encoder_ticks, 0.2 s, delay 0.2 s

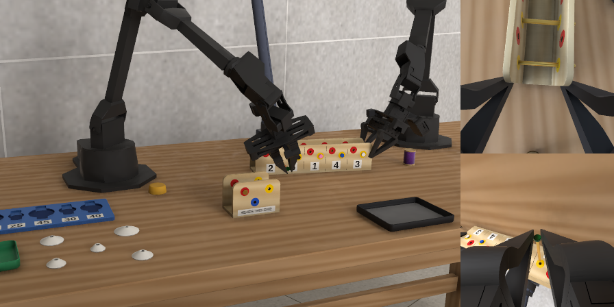R joints 43 18 109 40 57 -151, 282 -118 47, -32 43 -84, -22 -90 -38, 9. L joints 50 2 132 43 35 93, 222 156 41, -10 -48 -87, -97 23 -1, 60. Camera 1323 -754 404, -87 41 -26, 43 91 1
2534,2248,3284,2498,2693,326,9,2613,2066,3554,2534,2447,3102,60

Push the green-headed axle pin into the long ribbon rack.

2540,2236,3293,2497,2694,331,0,2613,2066,3554,2534,2447,3102,50
